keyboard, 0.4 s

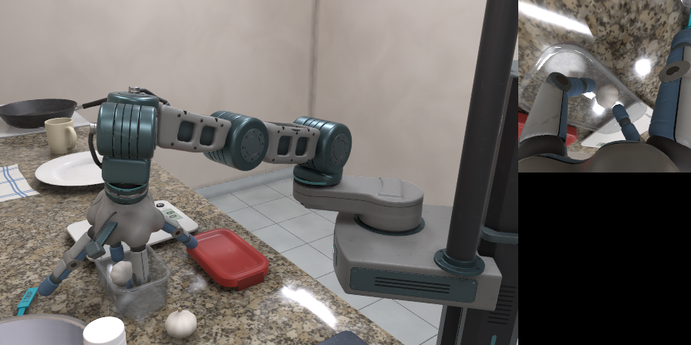R -217 413 647, -18 95 25, -54 -31 78, 46, tips 0 -32 157, 119 0 143, 0 32 157, -118 0 143. Camera 452, 0 36 93, 100 0 0

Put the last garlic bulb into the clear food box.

> r2 ring -2 0 -2
